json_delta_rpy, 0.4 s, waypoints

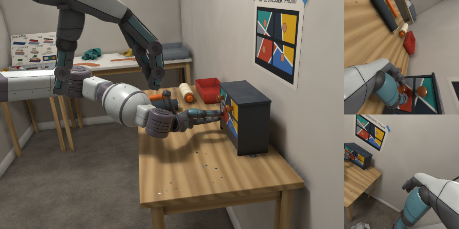R 687 -249 414, 0 0 -100, 100 0 0, 119, tips 21 -14 152, 30 130 154, 6 130 155. L 994 327 89, 100 1 0, 1 -86 51, 24, tips 21 -35 153, 34 -80 154, 9 -80 154. Base. Camera 749 -716 536, 7 92 -38, 99 -10 -7

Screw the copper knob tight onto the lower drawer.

{"right": {"position": {"x": 0.2, "y": 0.1, "z": -0.2}, "thumb": {"thumb_x": -0.1, "thumb_y": 0.0, "thumb_z": 0.0}}, "left": {"position": {"x": -0.4, "y": 1.6, "z": 0.1}, "rotation": {"roll": -49.2, "pitch": -0.5, "yaw": 0.0}, "grip": 0.24, "thumb": {"thumb_x": 0.6, "thumb_y": 2.2, "thumb_z": 0.0}, "index": {"index_x": 0.0, "index_y": -2.4, "index_z": 0.0}, "middle": {"middle_x": 0.0, "middle_y": -2.0, "middle_z": 0.0}}}
